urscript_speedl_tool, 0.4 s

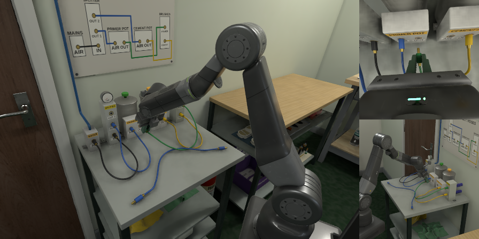R -135 493 791, -28 89 36, 78 0 62, 14. Camera 1398, 2 48 88, 100 -4 0

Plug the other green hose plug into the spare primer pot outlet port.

speedl(in_tool([0.001, 0.000, 0.004, -0.02, 0.00, 0.01]), a=5)
rq_move(254)
